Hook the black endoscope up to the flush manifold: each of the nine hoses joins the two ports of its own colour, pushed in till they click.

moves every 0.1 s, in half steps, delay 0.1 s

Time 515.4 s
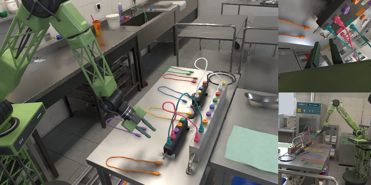C532 R500679432567571477563462568028e421523453

R482582464462448524500
R485574467468454521500
R487560475476462517500
R492538483483472510500
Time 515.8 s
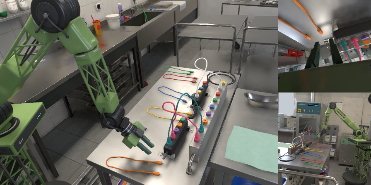C532 R496696425562576482537492593028e429534443

R495524488490484505500
R498510496496494502500
hold
hold
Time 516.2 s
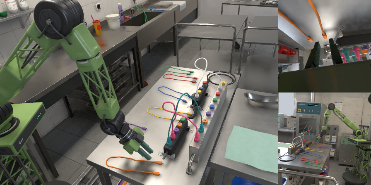C532 R495700423561578483527500596028e432538439

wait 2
R510510497
R521524494498500498500
R531538491498500496500
R533542492
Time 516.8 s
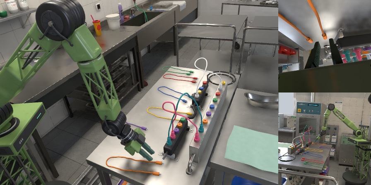C532 R497703422561577483527500596028e434541439

R527534493
R519524494
R510512497
hold
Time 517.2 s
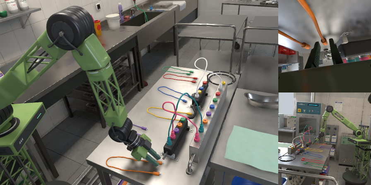C532 R503710421562577482527500596028e440549437

hold
R500498500500500500472
hold
hold
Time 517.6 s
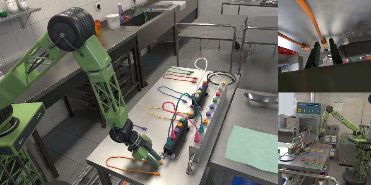C532 R504711421562576482527500596028e440549437

hold
hold
hold
hold
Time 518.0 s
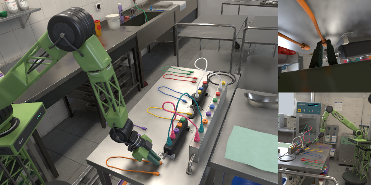C532 R504711421562576482527500596014e440549437

hold
R496492500
R492482501
R484464504500502500500
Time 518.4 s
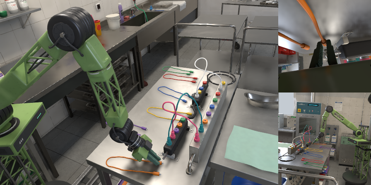C532 R504710421562577482527500596013e440549437

R479450508500504500500
R474432519504508500500
R469422531506516501500
R467414548510526501500
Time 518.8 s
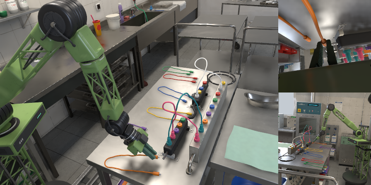C532 R499700423562576481530499595013e433539440

R466412560514534501500
R465410568520540500500
R463410572524542498500
R464408574528542495500
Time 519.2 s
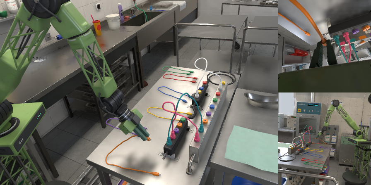C532 R492681435557579475552489585013e419521455

R466410574530542495500
R466410574534542494500
R467412574535542492500
R479424569539542492500
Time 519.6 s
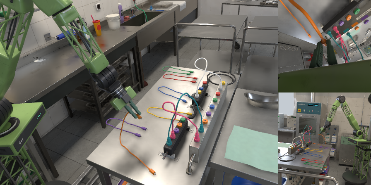C532 R485663449553581475572473563013e400505467

R494440561544542493500
R519468546544542495500
R542492536544542497500
R563516528552542499500
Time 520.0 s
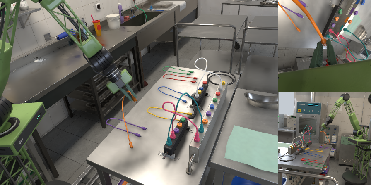C532 R482648463551585484585454526013e387497472

R579526524560542496500
R582526520560540496500
R582526518556538494500
R580526514556540494500
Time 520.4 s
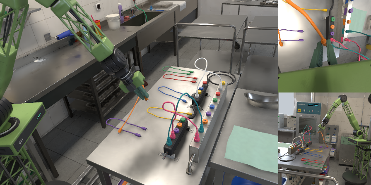C532 R498652470550586505584452474013e398504468

R582532512555542492500
R581544506555546492500
R578556492553550492500
R570566481552552493500
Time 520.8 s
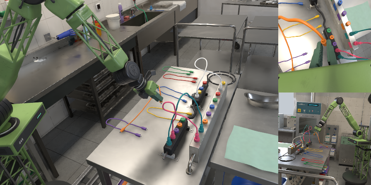C532 R515660473559578521567468433013e413515463

R566574473546550493500
R557576468540546494500
R545568471528536495500
R534554478516522496500
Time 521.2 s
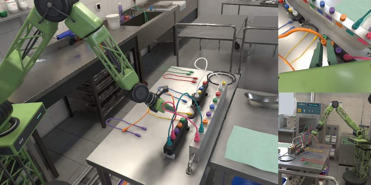C532 R530674468571567523536494407013e429531458

R519534488508510497500
R509518493
R502506498
hold
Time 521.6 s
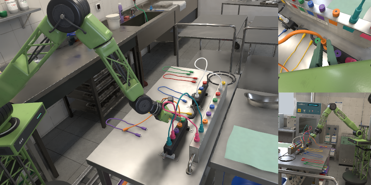C532 R535682465574564521526501403013e435539456

hold
hold
hold
hold
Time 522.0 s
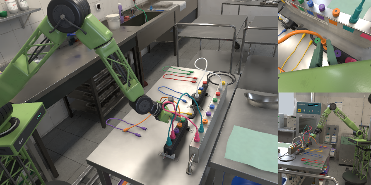C532 R535683465574564520526500403013e436539456

hold
hold
hold
R500510500500502500500
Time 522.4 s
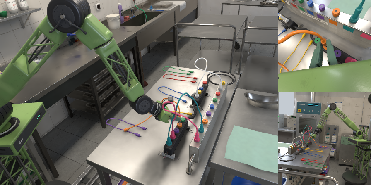C532 R535683465574564521526500404013e436539456

R498522498
R500528500
R500524500500500498500
R500520500
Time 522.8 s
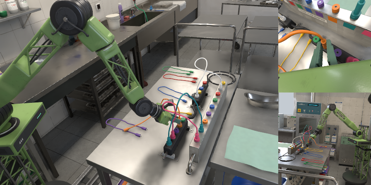C532 R535687464574564520525500403013e438542456

R498526500
R500534500
R500540500
R502538500
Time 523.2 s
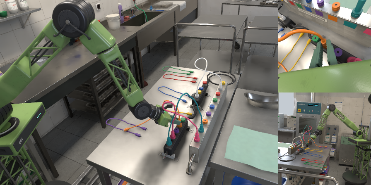C532 R534688465576561520526500403013e440544456

R500532500
hold
hold
R498516500
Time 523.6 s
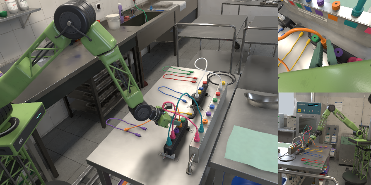C532 R535689465577560520526500403013e440545456

R498504498
R498500500
hold
hold
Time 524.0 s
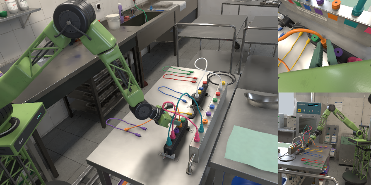C532 R535689465575563520526500403013e439544456

hold
R498500498500500502515
hold
hold
R500500500
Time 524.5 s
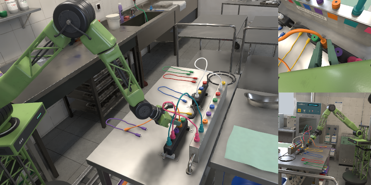C532 R534689464575564520526500403022e439544456

R500500500
R492494499
R481484496
R463468490
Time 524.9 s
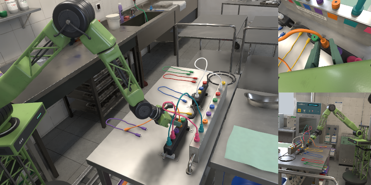C532 R534689464574564520526500403029e439543456

R444452484
R425442478496500502500
R411444471493500509500
R398460462486502522500
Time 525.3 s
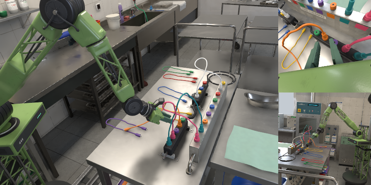C532 R522679461574564519525499403029e430533454

R389478455479504534500
R380498448475506547500
R380512444472506555500
R398514452475504551500
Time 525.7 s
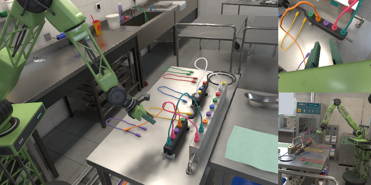C532 R498674452558581507524492403029e414517454

R420514462480504542500
R426518464484504540500
R422524464486504542500
R418530464488504543500
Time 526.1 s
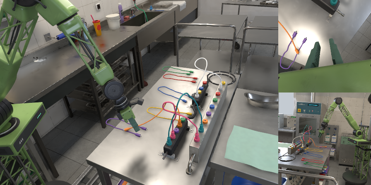C532 R479677443529595493525485404029e409513454

R407542457489506549500
R394554451490506557500
R390562449492508561500
R391562453495508563500
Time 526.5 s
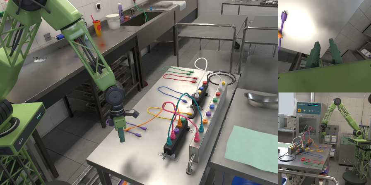C532 R459685434494599485526487404029e415518451

R397556456498508561500
R412548463499508552500
R437534474500506538500
R460522484501504526500
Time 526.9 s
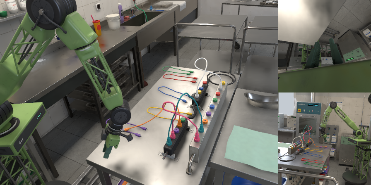C532 R437697425453587485524497403029e428533442

R481510492
R494504497500500504500
hold
hold
